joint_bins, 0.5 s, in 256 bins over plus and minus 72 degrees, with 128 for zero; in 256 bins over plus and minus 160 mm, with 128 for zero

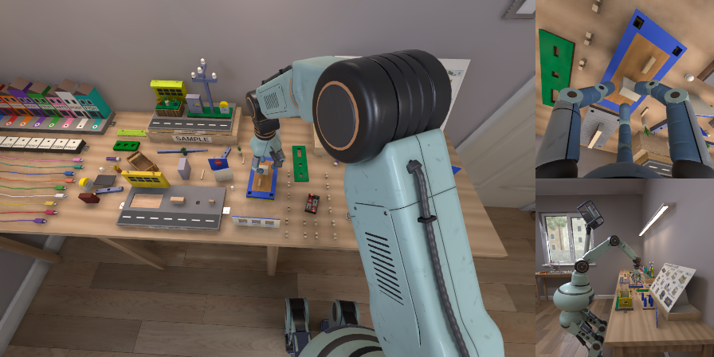R joints -25 38 85 -6 48 -58, 492 240 829, -1 0 -100, 7 100 0, 33, tips 0 -25 146, 21 13 146, -21 13 146. Torso joints 214. Base. Camera 45 213 1448, 54 2 -84, 4 -100 0

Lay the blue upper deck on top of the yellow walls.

128 130 128 128 125 128 59 128 128 128 128 128 128 128 128 128 128 128 128 128
